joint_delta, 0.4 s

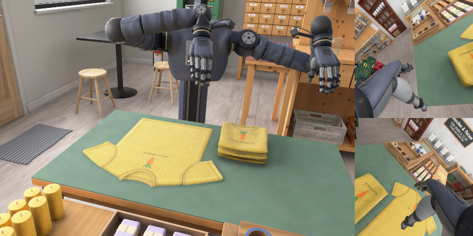R joints 105 20 -79 105 -110 98 -99, 508 -5 283, 0 0 -100, 100 0 0, 96, tips 15 -12 123, 21 106 124, 4 106 125, -13 107 122, -28 104 102. L joints 38 70 -1 116 72 -98 25, 465 410 259, 0 0 -100, -100 0 0, 96, tips 15 12 123, 21 -106 124, 4 -106 125, -12 -107 122, -28 -104 102. Torso joints 606. Base. Camera 1480 -105 583, -91 1 -43, 0 100 3

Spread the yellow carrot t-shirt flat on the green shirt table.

R500501500501500500500500 L501499499500499500501500 B500500366
